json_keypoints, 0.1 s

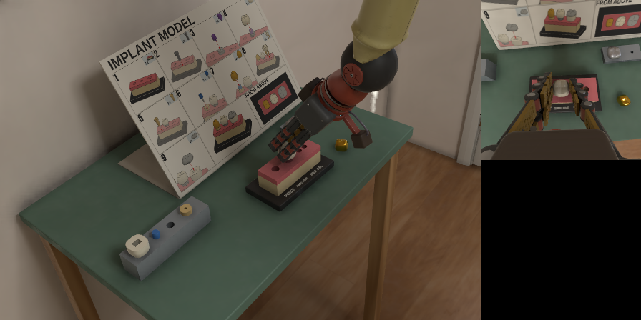R 697 6 97, 59 -2 -81, -3 -100 0, 29. Camera 170 646 747, 55 -54 -64, -74 -66 -9
{"arm": {"points": [626.2, 8.7, 194.0, 697.7, 30.5, 97.0, 696.0, -18.4, 97.0]}}

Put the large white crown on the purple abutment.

{"arm": {"points": [626.2, 8.8, 192.8, 697.3, 28.9, 95.5, 695.8, -16.7, 95.6]}}
